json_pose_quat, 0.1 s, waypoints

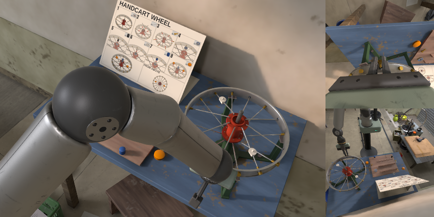R 538 -295 125, 44 2 -90, -3 100 0, 11. Camera 37 -334 916, 61 26 -75, 48 -87 9
{"arm": {"position": [0.538, -0.295, 0.125], "rotation": [0.229, -0.015, 0.973, 0.006], "gripper": 0.011}}

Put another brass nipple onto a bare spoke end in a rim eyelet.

{"arm": {"position": [0.539, -0.295, 0.126], "rotation": [0.227, -0.012, 0.974, 0.000], "gripper": 0.000}}
